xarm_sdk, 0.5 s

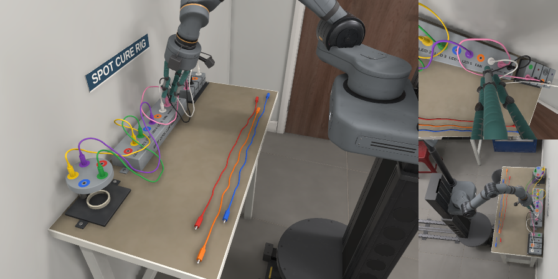R 656 21 132, 36 -6 -93, 82 -45 34, 23. Base. Camera 234 837 632, 26 -75 -61, -95 -32 -1
arm.set_servo_cartesian([655.5, 20.7, 131.8, 159.8, -6.6, 63.8])
arm.set_gripper_position(154)
base.move(0.0, 0.0, 0.0)

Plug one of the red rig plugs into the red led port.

arm.set_servo_cartesian([550.7, 117.3, 182.8, 182.9, -12.5, 41.4])
base.move(0.1, 0.0, 0.0)
